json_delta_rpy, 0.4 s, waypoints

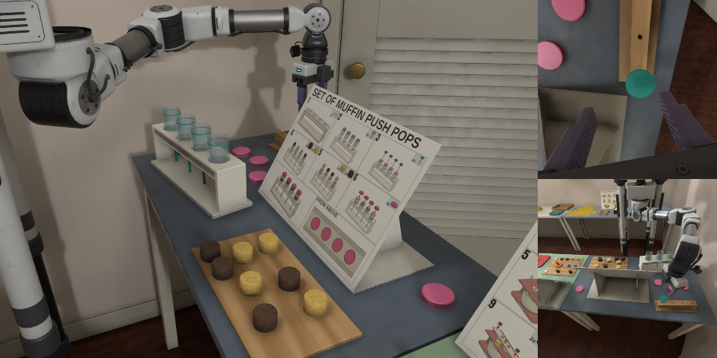R 840 113 184, 0 -1 -100, 96 27 0, 64. Base. Camera 187 -840 550, 43 78 -45, 88 -48 0

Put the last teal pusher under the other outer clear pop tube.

{"arm": {"position": {"x": 17.5, "y": -0.9, "z": -53.7}, "rotation": {"roll": 0.1, "pitch": -0.5, "yaw": 0.8}}, "base": {"forward": -0.1, "left": -0.1, "turn_left": 0.0}}
